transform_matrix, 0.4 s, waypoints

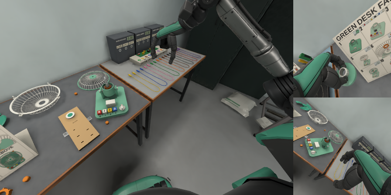R 500 -221 327, 1 0 -100, 82 58 0, 62, tips 15 8 125, 24 85 126, 7 86 126, -10 40 66, -21 39 59. L 178 763 209, 0 1 -100, -81 -58 0, 23, tips 15 -28 124, 25 -65 125, 6 -66 125, -10 -43 55, -22 -42 51. Base. Camera 120 -25 529, 65 -23 -72, -30 -95 3
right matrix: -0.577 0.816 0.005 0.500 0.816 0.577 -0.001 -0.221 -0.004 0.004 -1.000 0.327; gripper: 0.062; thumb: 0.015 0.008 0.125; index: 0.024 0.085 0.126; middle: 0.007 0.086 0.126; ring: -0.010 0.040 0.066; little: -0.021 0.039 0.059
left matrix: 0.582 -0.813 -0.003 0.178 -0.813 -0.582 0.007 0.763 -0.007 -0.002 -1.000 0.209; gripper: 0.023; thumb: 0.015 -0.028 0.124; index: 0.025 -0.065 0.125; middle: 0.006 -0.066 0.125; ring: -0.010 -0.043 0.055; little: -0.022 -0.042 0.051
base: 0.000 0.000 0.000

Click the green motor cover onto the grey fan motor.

right matrix: -0.577 0.817 0.006 0.500 0.817 0.577 -0.001 -0.222 -0.004 0.004 -1.000 0.328; thumb: 0.015 0.008 0.124; index: 0.024 0.086 0.126; ring: -0.010 0.041 0.066
left matrix: 0.569 -0.822 -0.006 0.220 -0.822 -0.569 0.003 0.687 -0.006 0.004 -1.000 0.257; gripper: 0.008; thumb: 0.019 -0.061 0.110; index: 0.021 -0.046 0.119; middle: 0.005 -0.051 0.118; little: -0.021 -0.041 0.051
